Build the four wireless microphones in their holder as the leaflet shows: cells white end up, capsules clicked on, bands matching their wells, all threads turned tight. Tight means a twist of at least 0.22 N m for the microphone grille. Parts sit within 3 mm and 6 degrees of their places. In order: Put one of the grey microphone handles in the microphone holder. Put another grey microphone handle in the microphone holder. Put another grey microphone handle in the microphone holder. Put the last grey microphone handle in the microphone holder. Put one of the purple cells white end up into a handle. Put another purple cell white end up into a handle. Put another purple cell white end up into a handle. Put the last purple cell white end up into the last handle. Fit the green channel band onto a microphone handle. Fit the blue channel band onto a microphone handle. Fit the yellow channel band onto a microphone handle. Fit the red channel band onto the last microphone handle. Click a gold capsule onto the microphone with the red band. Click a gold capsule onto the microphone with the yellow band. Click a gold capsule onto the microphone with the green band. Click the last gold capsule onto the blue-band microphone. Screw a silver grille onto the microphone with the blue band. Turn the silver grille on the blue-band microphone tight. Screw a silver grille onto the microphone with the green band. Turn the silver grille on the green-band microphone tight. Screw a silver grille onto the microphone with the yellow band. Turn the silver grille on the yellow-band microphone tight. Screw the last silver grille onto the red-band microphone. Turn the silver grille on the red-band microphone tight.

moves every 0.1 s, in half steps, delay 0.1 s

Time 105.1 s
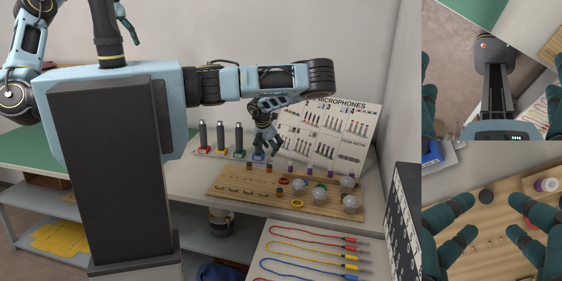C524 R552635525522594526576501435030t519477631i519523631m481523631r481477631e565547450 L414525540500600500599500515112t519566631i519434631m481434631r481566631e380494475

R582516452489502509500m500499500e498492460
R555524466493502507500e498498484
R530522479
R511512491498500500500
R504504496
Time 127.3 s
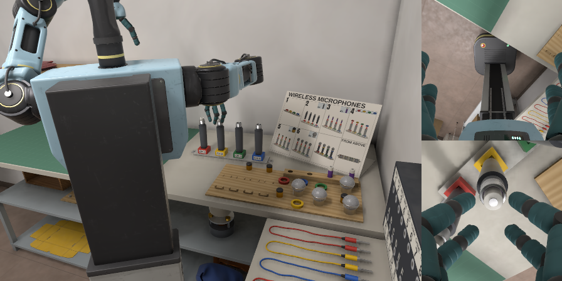C524 R498618578501600498548498412030t518477631i519523631m481521631r481478631e528551509 L414525540500600500599500515112t519566631i519434631m481434631r481566631e380494475

R517460484
R541464466
R567476447
R588490433
R599500426
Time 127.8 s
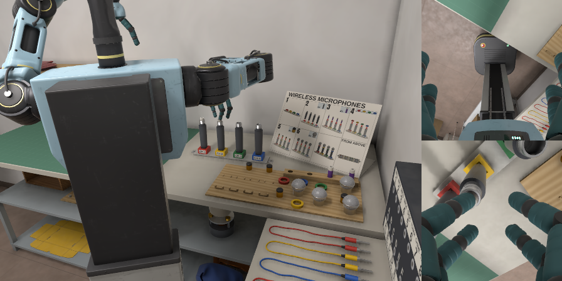C524 R506611572501600499548499412030t518477631i519523631m481522631r481478631e536548504 L414525540500600500599500515112t519566631i519434631m481434631r481566631e380494475

R605508421
R606510417
R608512417
R610512417500500500500
R612514417
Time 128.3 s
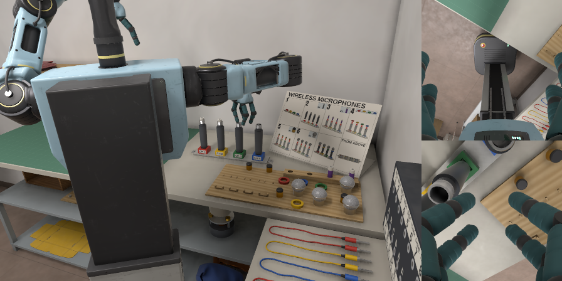C524 R530613555501600499548499412030t518477631i519523631m481522631r481478631e554548486 L414525540500600500599500515112t519566631i519434631m481434631r481566631e380494475

R610516417i500499500
R610518417498500500500
R608520417
R606522417
R607526419
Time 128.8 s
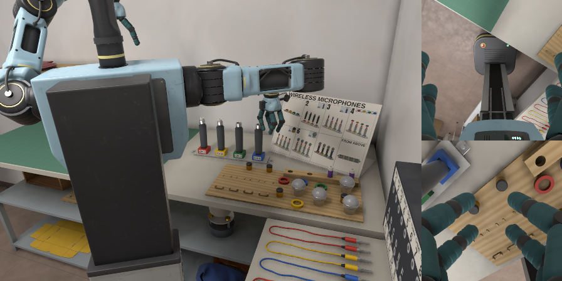C524 R555617537500600499548499412029t518477631i519522631m481522631r481478631e563548464 L414525540500600500599500515112t519566631i519434631m481434631r481566631e380494475

R607528419500500500500e507500433 Le504502502
R607532421e502504440
R605536421
R603540422
R599540426
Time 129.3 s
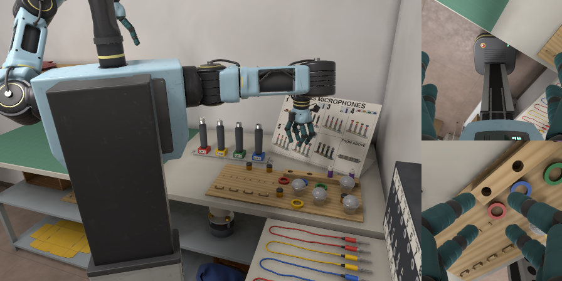C524 R579625520499600500548500412029t518477631i519522631m481522631r481478631e565547449 L414525540500600500599500515112t519566631i519434631m481434631r481566631e380494475

R592542431
R584544435502498498500
R567544449
R545542463
R524532480
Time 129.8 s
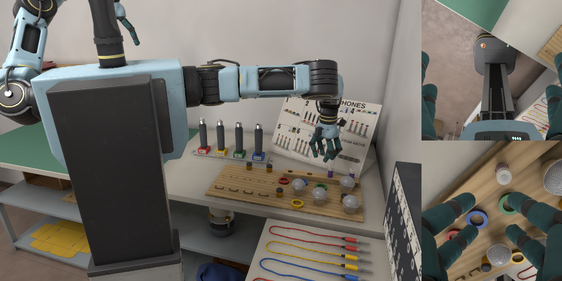C524 R599635506499600500549500413029t518477631i519522631m481522631r481478631e565547445 L414525540500600500599500515112t519566631i519434631m481434631r481566631e380494475

hold
hold
hold
hold
R498514498
R500530498
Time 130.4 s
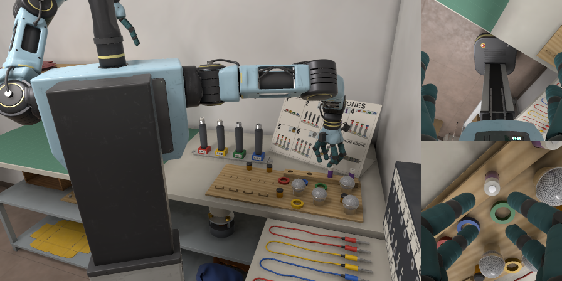C524 R601638505500600500549500413029t518477631i519522631m481522631r481478631e565548446 L414525540500600500599500515112t519566631i519434631m481434631r481566631e380494475

R500538498
R500536498500500500500
R498524498
R498512496
hold
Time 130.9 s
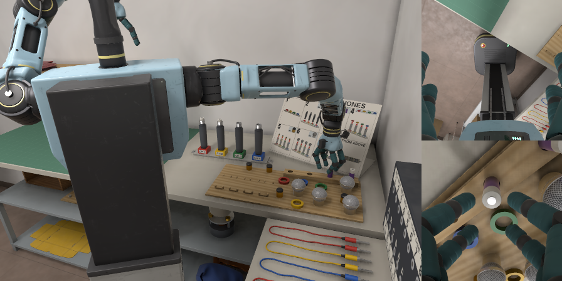C524 R601646505500600500549500413029t518477631i519522631m481522631r481478631e565549451 L414525540500600500599500515112t519566631i519434631m481434631r481566631e380494475

hold
hold
Rt500512500i500488500m500488500r500512500
Rt500503499i500494498m500495499r500505499
Rt500503500i500496500m500496500r500504500
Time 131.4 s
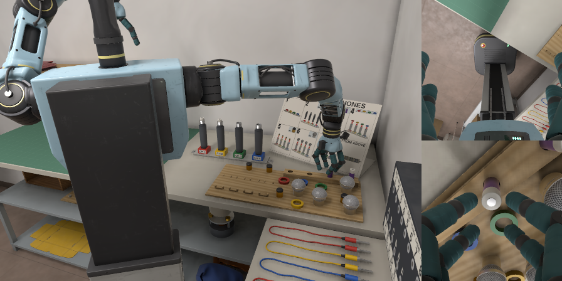C524 R601646505500600500549500413019t518483631i519518632m481518631r481482631e565549451 L414525540500600500599500515112t519566631i519434631m481434631r481566631e380494475

Rt500501500i500499500m500495500r500505500
Rt500499500i500501500m500496500r500504500
Rm500495500r500505500
Rt500504499i500494498m500496498r500504498
Rt500509498i500488496m500491496r500509496
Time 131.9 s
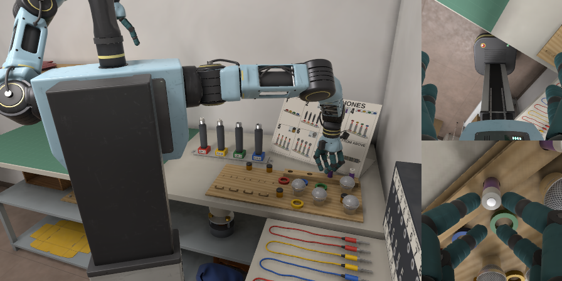C524 R601646505500600500549500413019t518482631i519517631m481512631r481488631e565549451 L414525540500600500599500515112t519566631i519434631m481434631r481566631e380494475

Rt500512496i500482493m500486493r500514493
hold
R498488498t500510496m500491496r500509496
R498470498
R492450501e499498472
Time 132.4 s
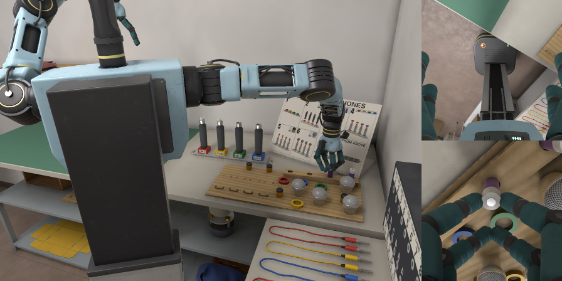C524 R601645505500600500549500413013t518485630i519514630m481506628r481494628e565549451 L414525540500600500599500515112t519566631i519434631m481434631r481566631e380494475

R485436508e501498470
R468432523
R448434539
R429440553
R416444563
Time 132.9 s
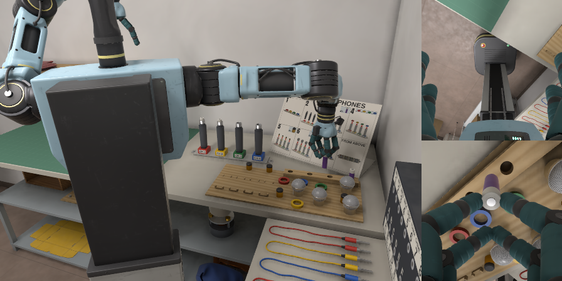C524 R594632510500600500549500413013t518485630i519514630m481506628r481494628e565548445 L414525540500600500599500515112t519566631i519434631m481434631r481566631e380494475

R408448569
R403448574
R399450576
R397450576
R399450576
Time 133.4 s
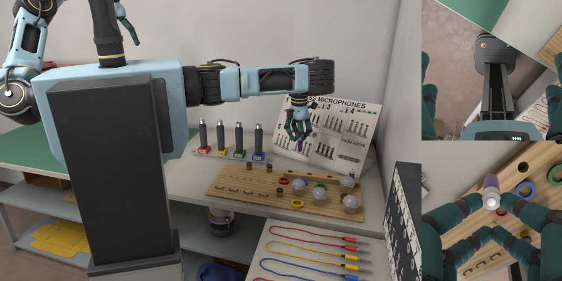C524 R574621526500600500549500413013t518485630i519514630m481506628r481494628e565547451 L414525540500600500599500515112t519566631i519434631m481434631r481566631e380494475

R399448576500502502500
R399448576
R397450576
R397452576
R397452576
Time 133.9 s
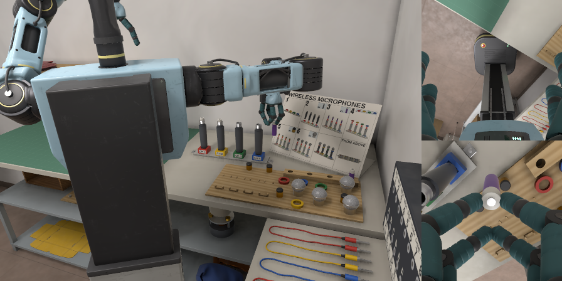C524 R551610544500600500548500412013t518485630i519514630m481506628r481494628e563547466 L414525540500600500599500515112t519566631i519434631m481434631r481566631e380494475

R397454576e459490592 Le502504504
R397458576e451486593
R399464576
R403474572
R419490558
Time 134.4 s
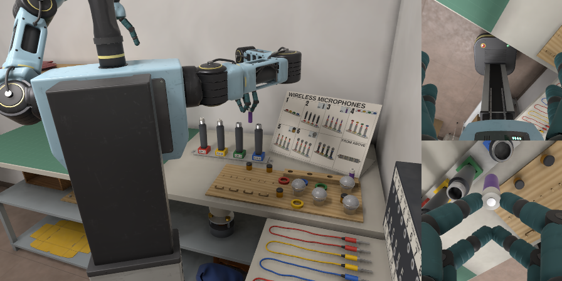C524 R528601562499600499548500412013t518485630i519514630m481506628r481494628e553545487 L414525540500600500599500515112t519566631i519434631m481434631r481566631e380494475

R444506540
R468514521
hold
hold
R498500496
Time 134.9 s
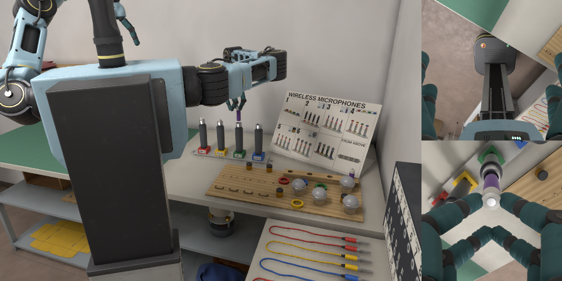C524 R519602569499600499548500412013t518485630i519514630m481506628r481494628e545545497 L414525540500600500599500515112t519566631i519434631m481434631r481566631e380494475

hold
hold
R498500498
R498504498500500498500
R498510498
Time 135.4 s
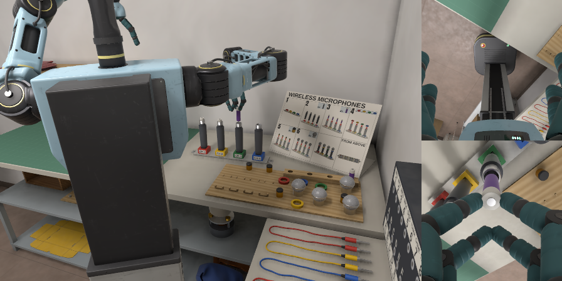C524 R519603569499600500548500412013t518485630i519514630m481506628r481494628e545546497 L414525540500600500599500515112t519566631i519434631m481434631r481566631e380494475

R498514498
R498518498
R498524498
R498530496
R500536496
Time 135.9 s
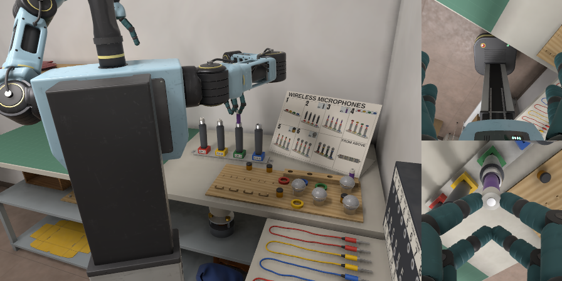C524 R519607569500600499548499412013t518485630i519514630m481506628r481494628e545547497 L414525540500600500599500515112t519566631i519434631m481434631r481566631e380494475

R500538496
R500538498
R498534496
R498526496
R498518496
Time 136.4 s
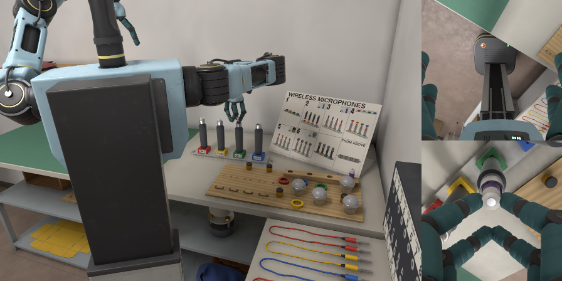C524 R519616569500600499548499412013t518485630i519514630m481506628r481494628e544550497 L414525540500600500599500515112t519566631i519434631m481434631r481566631e380494475

R498510498
R498504498
hold
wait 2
Rt500505498i500492497m500496498r500504498
Rt500501500i500501500m500499500r500499500
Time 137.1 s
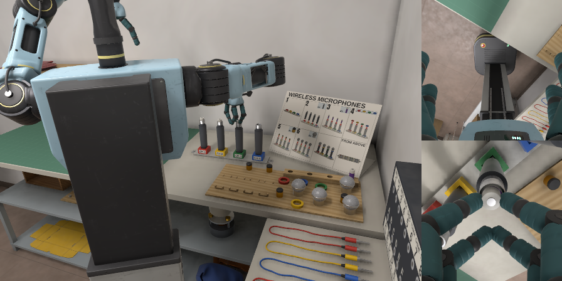C524 R519618569500600500548500412013t518485630i519514630m481506628r481494628e544551498 L414525540500600500599500515112t519566631i519434631m481434631r481566631e380494475

Rt500498500i500502500m500502500r500498500
Rt500496500i500504500m500504500r500496500
Rt500492500i500506500m500511501r500490501
Rt500493500i500506500m500512502r500488502
Rt500497500i500504500m500511502r500489502
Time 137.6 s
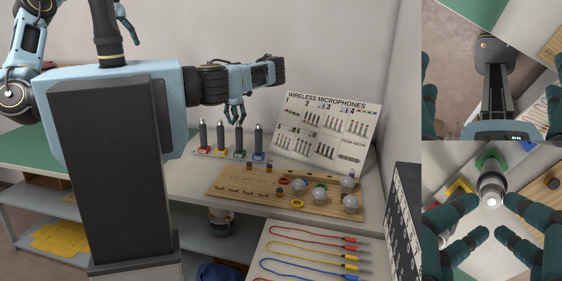C524 R519618569500600500548500412024t518479631i519520631m481512629r481487629e544551498 L414525540500600500599500515112t519566631i519434631m481434631r481566631e380494475

hold
Rm500505501r500496501
hold
R500488496
R500470496
R513458487502504500500r500499500
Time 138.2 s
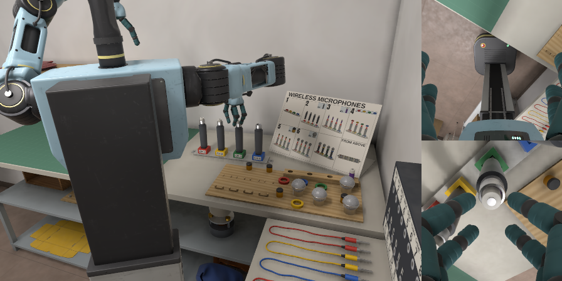C524 R519618569500600500548500412028t518478631i519522631m481522631r481478631e544550498 L414525540500600500599500515112t519566631i519434631m481434631r481566631e380494475

R535458472502510498500
R562470454502516496500
R584486439501522494500
R597502428501524494500
R601514424501526494500
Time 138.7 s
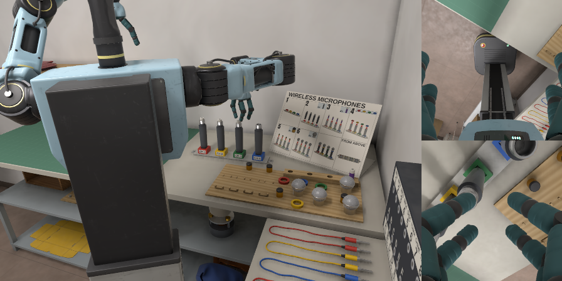C524 R528611563502600501540500408028t518478631i519522631m481522631r481478631e552548489 L414525540500600500599500515112t519566631i519434631m481434631r481566631e380494475

R603520424501526492500
R601522426501526492500
R601524426501526492500
R601526426501526492500
R603528426499526492500
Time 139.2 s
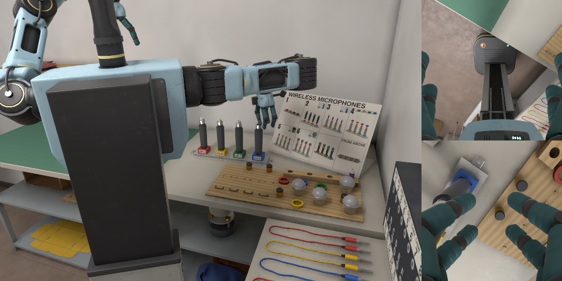C524 R552615547508600502521501402028t518478631i519522631m481522631r481478631e562548470 L414525540500600500599500515112t519566631i519434631m481434631r481566631e380494475

R603530426499526492500
R601530426499526492500
R601528426501528490500
R601528426499528490500e505502453 Le504502504
R603528426499526490500
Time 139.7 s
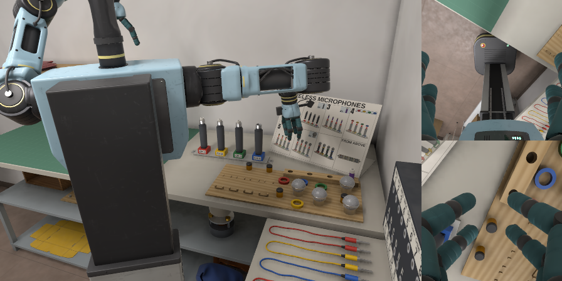C524 R576622531514599500501500400028t518478631i519522631m481522631r481478631e565547456 L414525540500600500599500515112t519566631i519434631m481434631r481566631e380494475

R601528428499526492500
R601530426499526492500
R599530428499526492500
R596530430499524490500
R590530435499524492500
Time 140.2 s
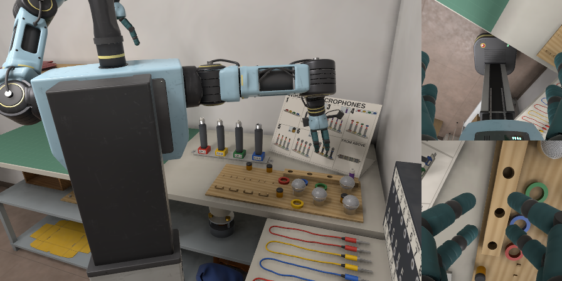C524 R599629515519598496480500402028t518478631i519522631m481522631r481478631e565547449 L414525540500600500599500515112t519566631i519434631m481434631r481566631e380494475

R582534440497522492500
R566536453497516494500
R543536470499510494500
R521526484500506496500
R505514493
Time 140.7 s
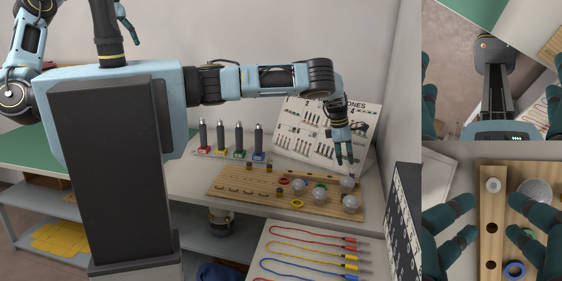C524 R617637503522597491466500406028t518478631i519522631m481522631r481478631e565548451 L414525540500600500599500515112t519566631i519434631m481434631r481566631e380494475

hold
hold
hold
R500514496
R500530496502498500500
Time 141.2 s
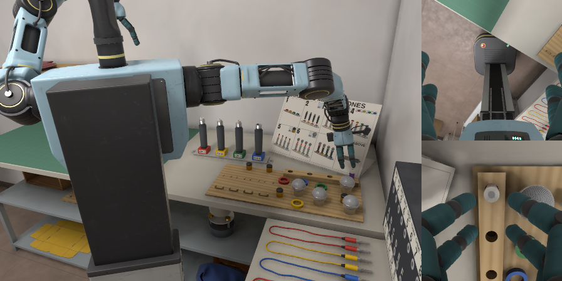C524 R618640502523597491464500407028t518478631i519522631m481522631r481478631e565548453 L414525540500600500599500515112t519566631i519434631m481434631r481566631e380494475

R500538498
R498536498
R498524498
R498512496
hold
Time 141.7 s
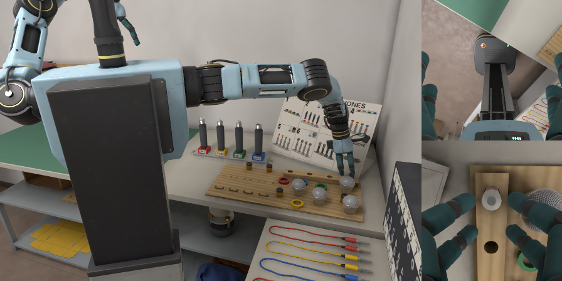C524 R618647502523597492465500406028t518478631i519522631m481522631r481478631e565550457 L414525540500600500599500515112t519566631i519434631m481434631r481566631e380494475

hold
hold
Rt500511500i500489500m500489500r500511500
hold
Rt500506500i500494500m500494500r500506500
Rt500502499i500495498m500495498r500505498
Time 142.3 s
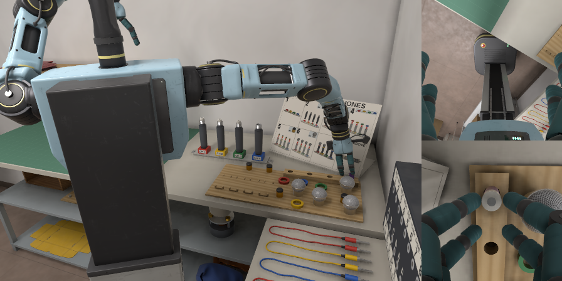C524 R618648502523597492465501406015t518485631i519516631m481516631r481484631e565550458 L414525540500600500599500515112t519566631i519434631m481434631r481566631e380494475

Rt500505497i500488495m500491496r500509496
Rt500509496i500484493m500487494r500513494
R498488498i500486494
R498470498t500510497i500485494m500492497r500508497
R492452503t500510496
